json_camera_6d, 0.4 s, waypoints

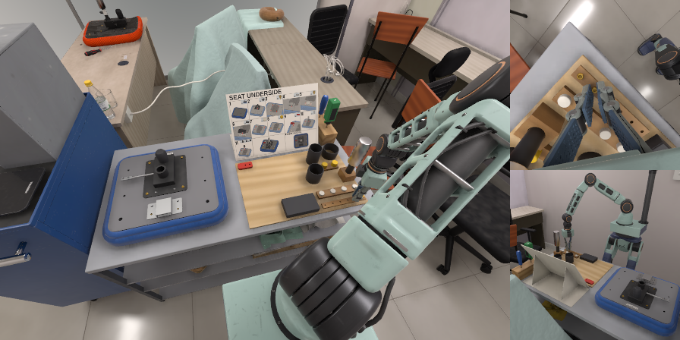R 409 103 858, 0 63 78, -29 75 -60, 10. Base. Camera 773, 0 -62 -78
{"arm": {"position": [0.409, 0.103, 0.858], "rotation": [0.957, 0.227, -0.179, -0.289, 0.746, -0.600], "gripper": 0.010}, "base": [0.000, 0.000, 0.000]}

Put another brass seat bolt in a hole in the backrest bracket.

{"arm": {"position": [0.409, 0.081, 0.831], "rotation": [0.957, 0.227, -0.179, -0.290, 0.747, -0.599], "gripper": 0.000}, "base": [0.000, 0.000, 0.000]}
